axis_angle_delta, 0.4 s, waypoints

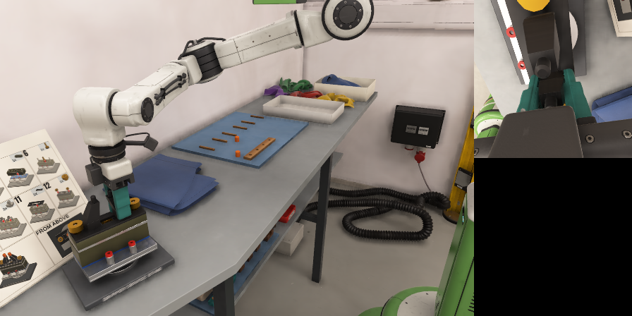R 647 491 989, 0 0 -100, 95 -30 0, 27. Base. Camera 99 901 1397, 47 -77 -42, -86 -51 -3

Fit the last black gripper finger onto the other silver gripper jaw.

position: 0.0 -0.1 0.0; rotation: -0.68 0.73 0.00 0.5; gripper: 4.2
base: 0.0 0.0 0.0
